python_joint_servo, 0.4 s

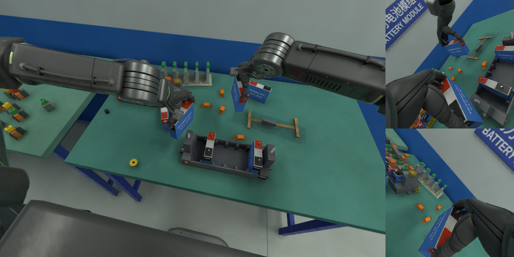R joints 91 30 -95 96 59 -64 61, 591 -46 1075, 0 1 -100, 97 24 0, 81, tips 13 -11 103, 18 98 99, 4 97 103, -10 90 102, -24 87 86. L joints 103 53 -109 135 53 -63 72, 442 119 1074, 0 0 -100, -94 35 0, 81, tips 13 14 102, 19 -95 101, 4 -94 104, -10 -88 102, -23 -86 87. Torso joints 813. Base. Head 12 55. Camera 127 16 1472, 56 12 -82, 21 -98 0
right.servo_j([1.593, 0.519, -1.660, 1.670, 1.032, -1.114, 1.058])
right.gripper.move(0.081)
right.move_thumb(0.013, -0.011, 0.103)
right.move_index(0.018, 0.098, 0.099)
right.move_middle(0.004, 0.097, 0.103)
right.move_ring(-0.010, 0.090, 0.102)
right.move_little(-0.024, 0.087, 0.086)
left.servo_j([1.803, 0.928, -1.907, 2.349, 0.933, -1.098, 1.257])
left.gripper.move(0.081)
left.move_thumb(0.013, 0.014, 0.102)
left.move_index(0.019, -0.095, 0.101)
left.move_middle(0.004, -0.094, 0.104)
left.move_ring(-0.010, -0.088, 0.102)
left.move_little(-0.023, -0.086, 0.087)
torso.move(0.813)
base.move(0.000, 0.000, 0.000)
head.move(0.210, 0.959)

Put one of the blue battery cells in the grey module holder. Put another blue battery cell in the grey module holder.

right.servo_j([1.624, 0.529, -1.688, 1.545, 1.030, -1.157, 1.151])
right.move_thumb(0.012, 0.011, 0.105)
right.move_index(0.017, 0.071, 0.106)
right.move_middle(0.004, 0.079, 0.105)
left.servo_j([1.825, 0.423, -1.951, 2.212, 0.922, -1.299, 1.803])
left.move_thumb(0.011, -0.008, 0.105)
left.move_index(0.018, -0.067, 0.107)
left.move_middle(0.004, -0.074, 0.107)
torso.move(0.809)
head.move(0.213, 0.959)
